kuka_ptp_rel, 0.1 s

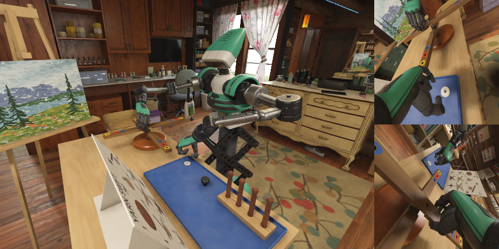R joints 83 21 -69 71 96 -65 -69, 597 31 116, 34 11 -94, -25 97 2, 30, tips 15 24 124, 21 69 125, 4 69 126, -12 65 122, -27 66 109. L joints 62 94 -67 118 104 -43 -31, 428 320 49, 1 0 -100, -68 73 0, 23, tips 16 -20 106, 17 -74 108, 6 -44 74, -10 -40 66, -21 -39 60. Torso joints 232. Base. Camera 707 1015 536, -34 -86 -39, -93 37 1

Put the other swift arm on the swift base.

R: PTP_REL {A1 -0.17, A2 -0.30, A3 -0.03, A4 -0.52, A5 0.19, A6 -0.27, A7 0.00}
R: GRIP(15.5)
L: GRIP(23.6)
